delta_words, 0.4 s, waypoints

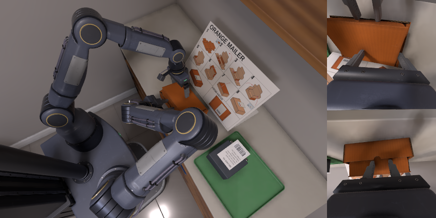R -23 780 363, 64 64 42, -54 -1 84, 40. L 35 776 451, 11 98 -17, -53 20 82, 100. Base. Camera 865, -6 91 40, 100 6 0

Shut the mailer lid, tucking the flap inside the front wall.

R left 2 near 1 tipaway 0 L down 7 near 1 tipaway 2 tipleft 1 open 1 B500500500
